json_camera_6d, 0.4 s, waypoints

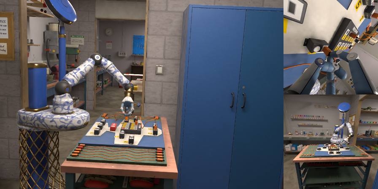R -107 149 1976, -4 81 -58, -3 -58 -81, 13, tips 0 28 99, 8 2 141, -7 2 140. Base. Camera 555, 4 -99 -15
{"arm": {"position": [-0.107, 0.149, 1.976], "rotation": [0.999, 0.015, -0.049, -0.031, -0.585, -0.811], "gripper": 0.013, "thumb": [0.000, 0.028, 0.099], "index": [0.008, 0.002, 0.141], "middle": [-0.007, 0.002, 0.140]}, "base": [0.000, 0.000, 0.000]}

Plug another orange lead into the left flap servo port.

{"arm": {"position": [-0.106, 0.151, 1.977], "rotation": [0.999, 0.015, -0.047, -0.029, -0.583, -0.812], "gripper": 0.028, "thumb": [0.000, 0.027, 0.099], "index": [0.020, 0.010, 0.141], "middle": [-0.020, 0.010, 0.142]}, "base": [0.000, 0.000, 0.000]}
